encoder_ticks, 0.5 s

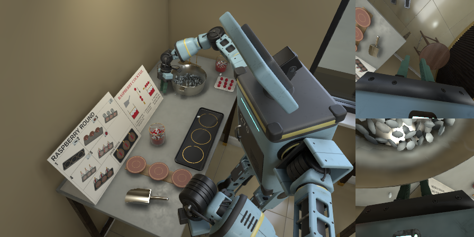R joints 79 89 -96 77 -61 56 140, 351 -618 885, 19 28 -94, -29 93 22, 24. L joints 123 62 -89 107 105 -104 48, 415 332 1183, 0 0 -100, -1 100 0, 27. Torso joints 498. Base. Camera 529 609 1970, -15 -66 -74, -98 20 1
2946,3060,958,2927,1352,2686,3636,24,3444,2749,1030,3266,3245,860,2593,27,498,0,0,2048

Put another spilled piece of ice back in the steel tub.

2937,3051,953,2917,1361,2674,3627,24,3444,2748,1030,3265,3245,860,2593,27,498,0,0,2048
